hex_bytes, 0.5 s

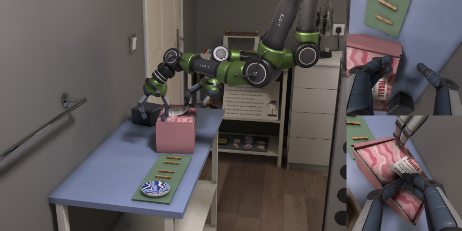R 54 537 1681, -77 62 -15, -58 -58 57, 0, tips 0 -5 143, 12 3 145, -12 5 146. L -84 553 1589, -8 100 0, -99 -8 -7, 53, tips 0 36 145, 12 -34 146, -12 -35 146. Base. Camera 702, -1 33 94, 100 2 0

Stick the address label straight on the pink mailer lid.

8298357D0568995748FEE8007EC80D80080080080081180F7FC8087FC80080080090A8008008008007E88158007F8810800800800
